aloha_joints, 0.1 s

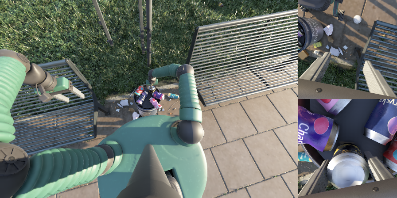R joints 24 86 41 77 -70 44 53, 543 -178 569, 0 0 -100, 18 98 0, 67. L joints 80 0 61 110 -1 70 -18, 383 309 1025, 0 1 -100, 0 100 1, 67. Torso joints 551. Base. Camera 87 -15 1512, 35 -10 -93, -28 -96 0
[1.397, 0.006, 1.070, 1.921, -0.010, 1.215, -0.321, 0.61, 0.424, 1.504, 0.719, 1.341, -1.227, 0.775, 0.918, 0.61, 0.551, 0.000, 0.000, 0.000]

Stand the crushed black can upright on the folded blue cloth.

[1.385, 0.035, 1.077, 1.910, -0.031, 1.228, -0.287, 0.61, 0.426, 1.493, 0.720, 1.352, -1.225, 0.778, 0.922, 0.58, 0.551, 0.000, 0.000, 0.000]
